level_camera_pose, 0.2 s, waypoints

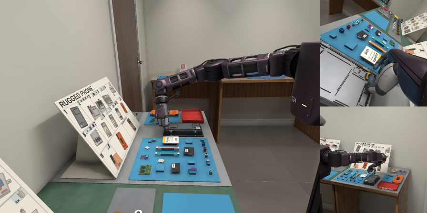R 21 378 794, 16 99 -2, -13 0 -99, 9, tips 14 24 90, 15 55 91, 5 36 62, -8 34 55, -18 33 50. Base. Camera 411, -1 32 95, 100 4 0
R505594449516599498487500401009t500500500i500500500m500500500r500500500l500500500 B500500500

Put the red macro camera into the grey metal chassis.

R511593442514599498488500401007t500502499i500498499m500500499r500500498l500500499
